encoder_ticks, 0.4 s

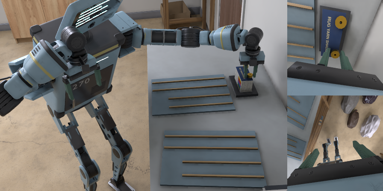R joints 141 37 -70 106 -60 115 -101, 398 -167 363, 0 0 -100, 0 -100 0, 110. L joints 100 54 -44 41 59 -102 116, 550 642 101, 0 0 -100, 69 72 0, 32. Torso joints 394. Base. Camera 1382 -614 1088, -65 47 -59, 63 77 -9
3650,2467,1253,3254,1363,3361,904,110,3187,2665,1550,2514,2718,891,3363,32,394,0,0,2048

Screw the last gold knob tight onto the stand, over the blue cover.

3650,2467,1253,3254,1363,3361,904,110,3186,2663,1553,2513,2714,890,3393,32,394,0,0,2048
